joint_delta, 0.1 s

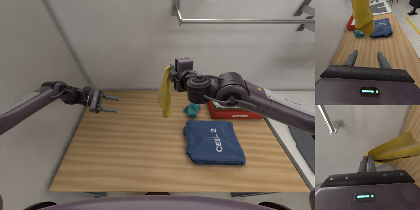R joints 70 52 -71 126 -25 -57 11, 586 -62 532, 93 27 -26, -26 -2 -96, 6. L joints 64 56 -79 68 -51 50 11, 567 231 306, 12 -88 -46, -97 0 -24, 60. Torso joints 945. Base. Head 0 50. Camera 134 2 831, 64 0 -77, 0 -100 0

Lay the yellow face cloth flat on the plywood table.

R502538492510531572464501 L502491497489494507504500 B500500500 E500501
